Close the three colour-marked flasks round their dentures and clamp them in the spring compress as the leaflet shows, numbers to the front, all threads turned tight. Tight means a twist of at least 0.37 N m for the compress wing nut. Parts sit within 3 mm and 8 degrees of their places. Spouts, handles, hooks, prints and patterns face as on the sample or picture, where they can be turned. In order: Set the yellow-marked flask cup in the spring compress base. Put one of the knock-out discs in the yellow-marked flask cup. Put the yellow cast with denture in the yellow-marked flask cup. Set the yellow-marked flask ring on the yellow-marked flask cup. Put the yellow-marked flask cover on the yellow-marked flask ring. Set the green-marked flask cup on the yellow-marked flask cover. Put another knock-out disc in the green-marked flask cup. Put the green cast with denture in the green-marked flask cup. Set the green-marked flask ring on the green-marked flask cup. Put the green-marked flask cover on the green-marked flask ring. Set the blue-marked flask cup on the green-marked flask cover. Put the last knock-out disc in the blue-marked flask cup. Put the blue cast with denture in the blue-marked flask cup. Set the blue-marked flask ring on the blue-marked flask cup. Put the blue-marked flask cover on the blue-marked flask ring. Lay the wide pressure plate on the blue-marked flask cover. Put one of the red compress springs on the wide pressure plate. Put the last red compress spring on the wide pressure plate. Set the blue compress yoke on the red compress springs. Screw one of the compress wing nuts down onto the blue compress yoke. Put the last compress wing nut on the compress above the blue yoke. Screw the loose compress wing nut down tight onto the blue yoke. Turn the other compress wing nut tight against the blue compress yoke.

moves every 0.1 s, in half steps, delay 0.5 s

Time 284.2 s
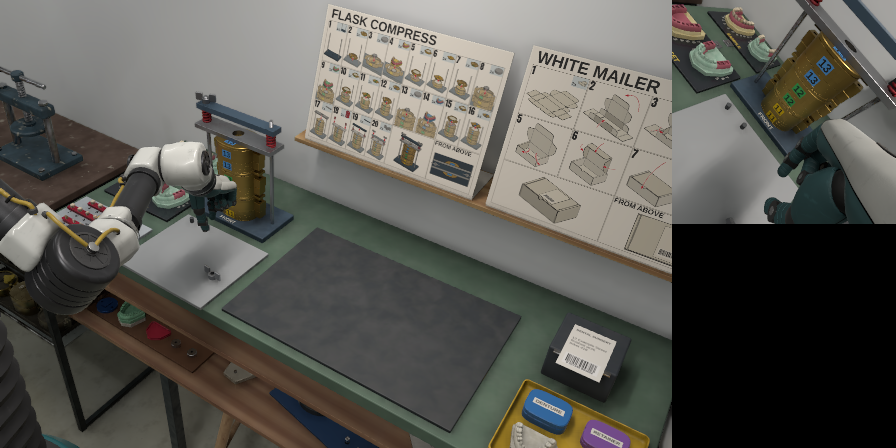C536 R442696519500600500525500597013t515527624i515566625m506544574r490540566l479539560e414641419

hold
hold
R499516503
R501538506
R500560507
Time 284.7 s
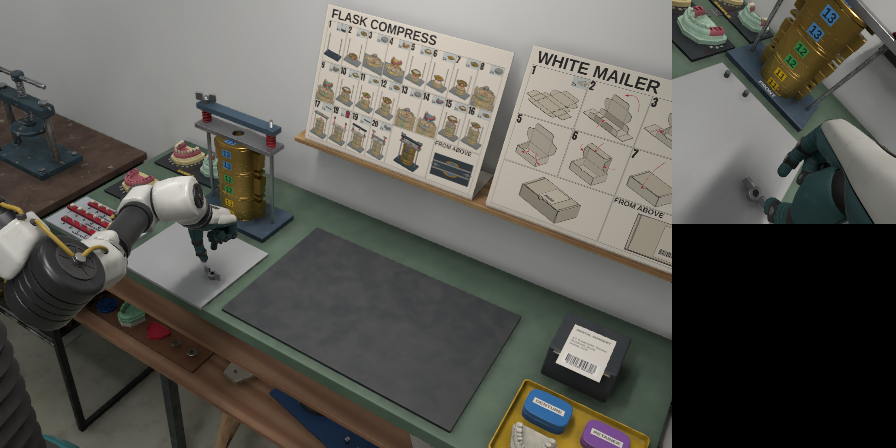C536 R443705511500600500535500594013t515527624i515566625m506544574r490540566l479539560e411640412

R500562507
R498554504
R498538501
R498520501
R498508501t500506500i500496500
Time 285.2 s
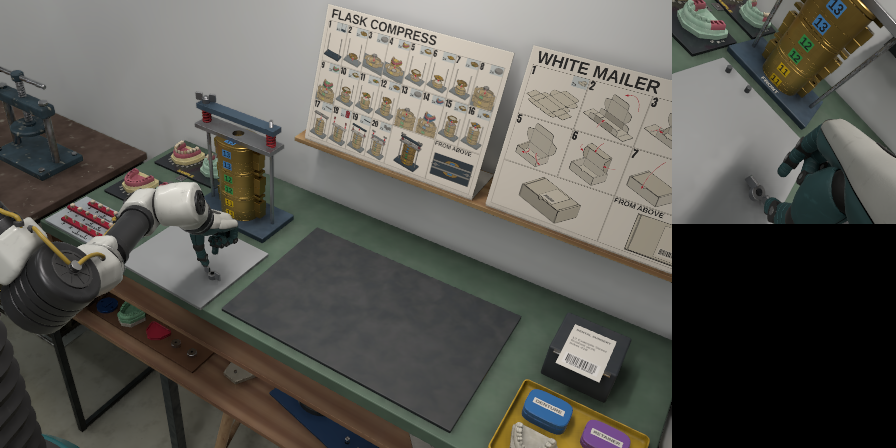C536 R443709511500600500535500594013t515527624i515566625m506544574r490540566l479539560e409644414

R498502501
R498500501i500496500
Rt500505500i500496500
Rt500502500i500499500
Rt501506498i501495498m500500498r500500498l500500499
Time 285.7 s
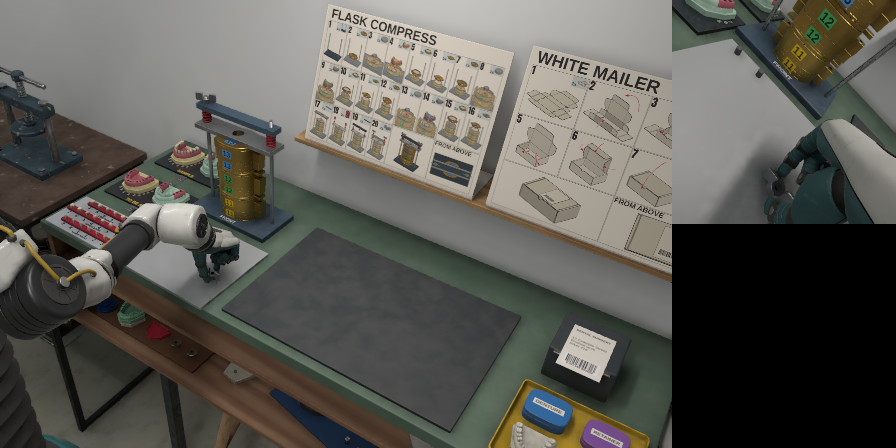C536 R443720512500600500535500594013t515527624i515566625m506544574r490540566l479539560e401653418

Rt501508497i501492497m500500497r500500497l501500497
Rm500500497
Rt500508498i501492498m500500497r500500497l501501497
Rm500500497r500500497
Rm500500497l500500498
Rm500500497r500500497l500500498
R498492501
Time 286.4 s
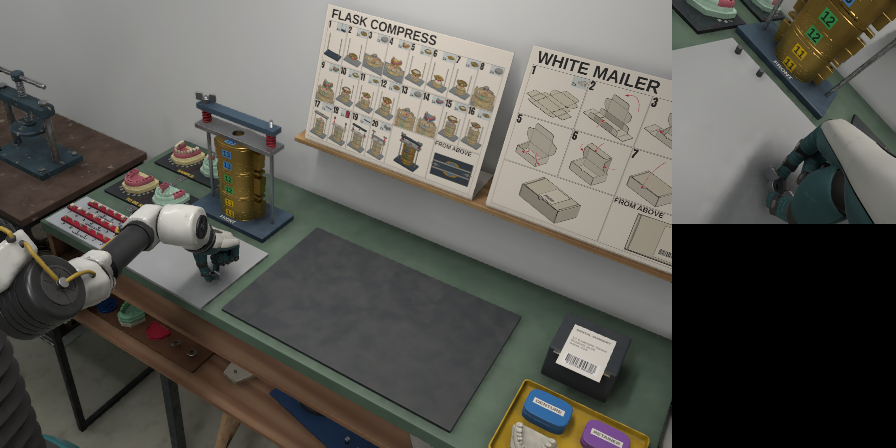C536 R443720512500600500535500594005t515533624i516562625m507544573r490540564l479539558e400654419

R498480501m500500497r500501497l500501498
R500472500
R498472501t501508498m500500497r500501498l500501498
R497480499
hold
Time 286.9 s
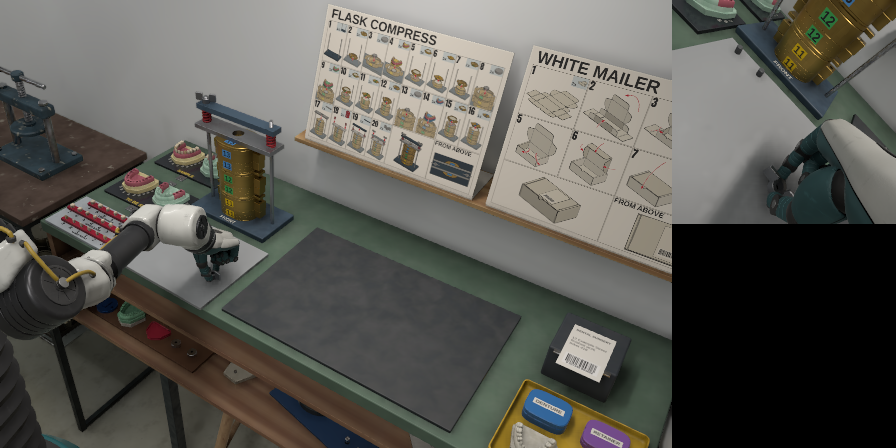C536 R443720512500600500535500594005t515533624i515562625m507544568r490540560l479540555e400654419

R498494501m500501499r500501499l500501499
hold
hold
Rr499501499 B503499500
B512497499
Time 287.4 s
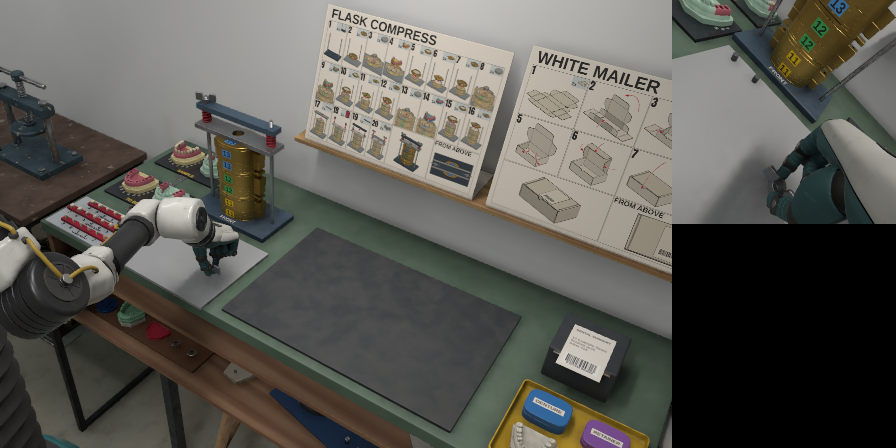C536 R443716512500600500535500594005t515533624i515562625m507544564r490541557l478541552e403651417

B525494497
B534492496
B535492497
B529493498
B517496499
hold
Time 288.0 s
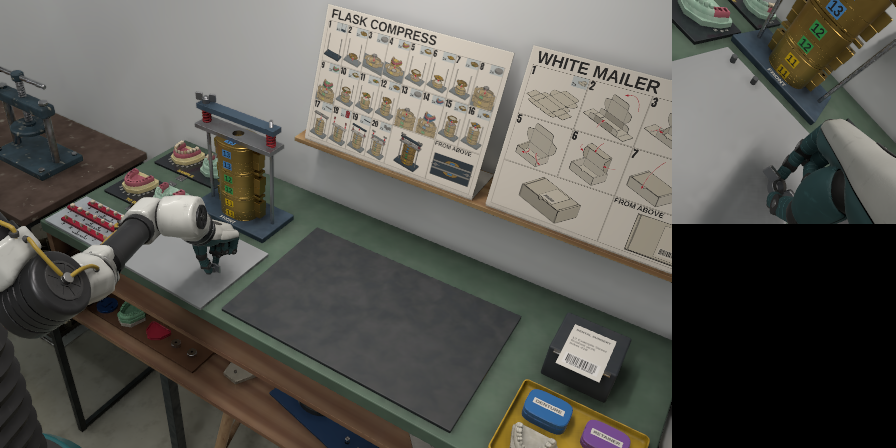C536 R444715512500600501535500594005t515533624i515562625m507545563r490543556l478542551e404651418

hold
hold
hold
hold
hold
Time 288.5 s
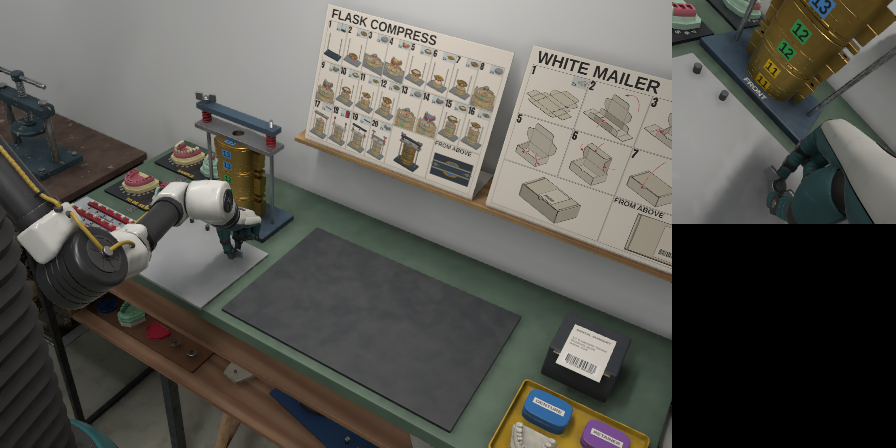C536 R453716527499600499536501593005t515533624i515562625m507545563r490543556l478542551e412651430

hold
hold
hold
R502472508500492500500
R509446518500484500500
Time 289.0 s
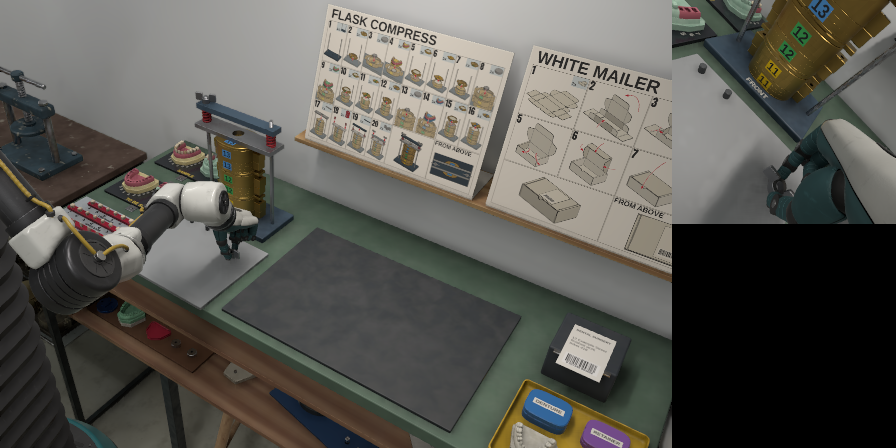C536 R452715524500600500536500593005t515533624i515562625m507545563r490543556l478542551e411651430

R517410532500474500500
R520392540500466500500
R523378545500462500500
R523376545500460500500
R521374541500462500500
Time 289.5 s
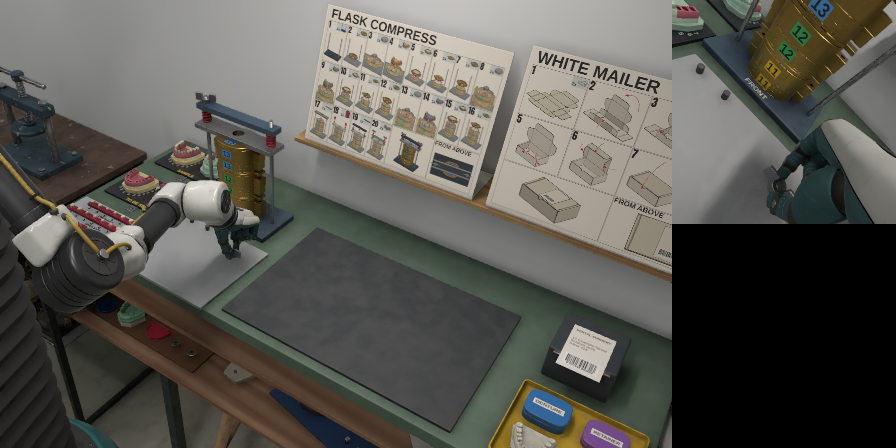C536 R452715525500600500535500594005t515533624i515562625m507545563r490543556l478542551e412650430

R520372537500462500500
R521372534500462500500
R525376534500462500500
R527388537500464500500
R529398543500464500500
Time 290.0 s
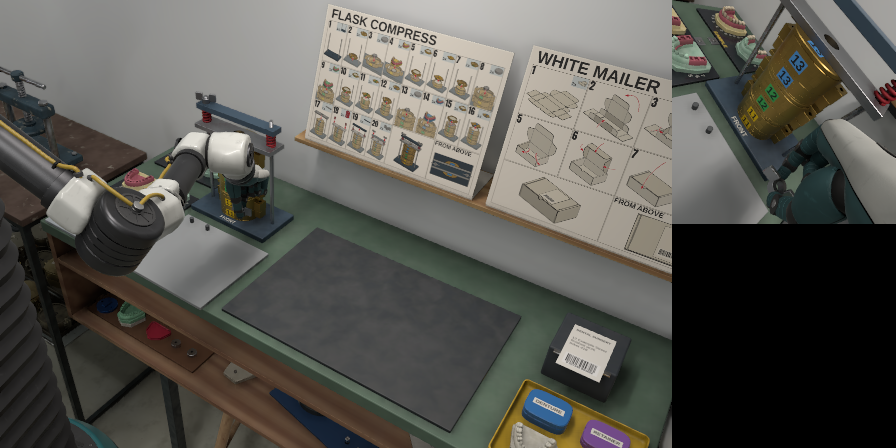C536 R457691533500600500510500600005t515533624i515562625m507545563r490543556l478542551e429633434

R527418552500466500500
R525434564500468500500
R521452569498470501500
R514472562498476501500
R508490547499482498500
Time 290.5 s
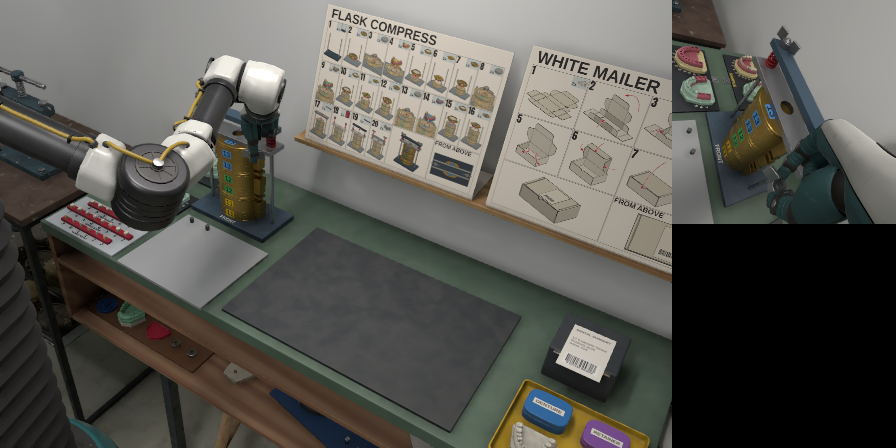C536 R464662542501600500479500598005t515533624i515562625m507545563r490543556l478542551e436624447

R503500524
hold
hold
hold
R497496499500500500500
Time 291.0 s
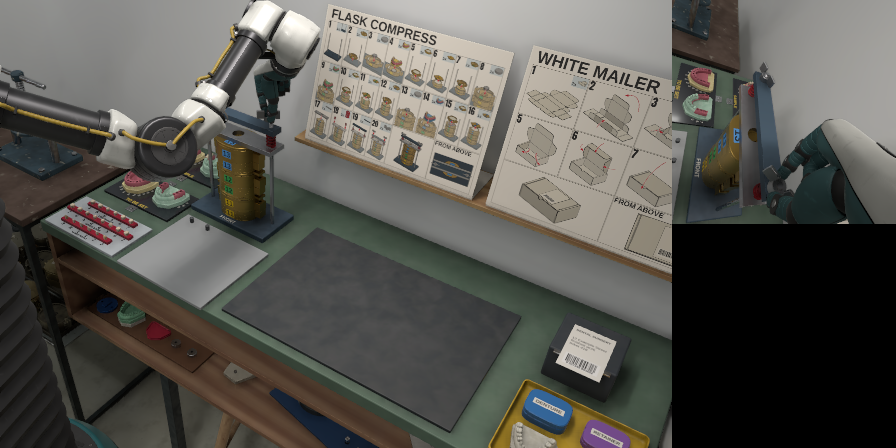C536 R470649556499600500455500589005t515533624i515562625m507545563r490543556l478542551e432627481

hold
R496498500
R495500499
R495506499
R496508498
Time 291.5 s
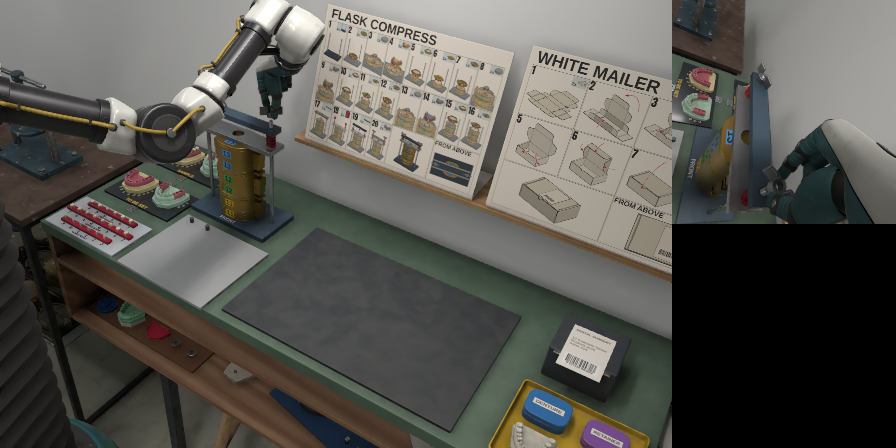C536 R471649559500600500452500588005t515533624i515562625m507545563r490543556l478542551e430626487

R497508499
R497508499
R497508499
R496508498
R495510499
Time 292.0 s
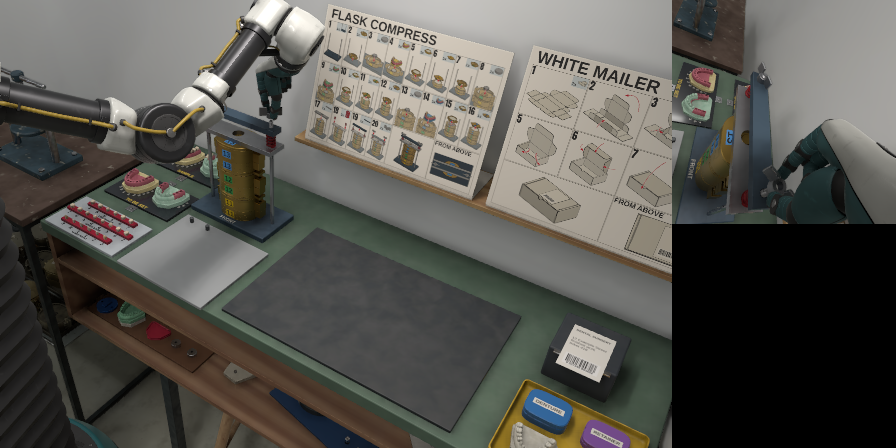C536 R470650559500600500452500588005t515533624i515562625m507545563r490543556l478542551e430626488

R496506500
hold
hold
hold
Rt500505498i500497499
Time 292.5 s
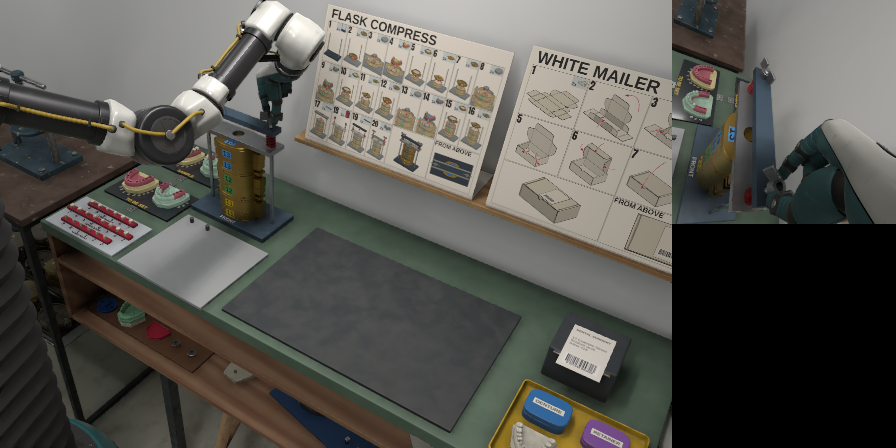C536 R471653559500600500452500588005t515533624i515562625m507545563r490543556l478542551e429627487

R496494500t500501500i500500501
R496488498t500498500i500502500
R501484497t500496500i500504500
R512486497t500489500i500511500m500500502r500499502l500499501
R525490499t500489499i500511500m500498506r500498506l501498505
R538496486m500499506r500499504l500499503
R543496471t500497500m499500506r500499503l501498505
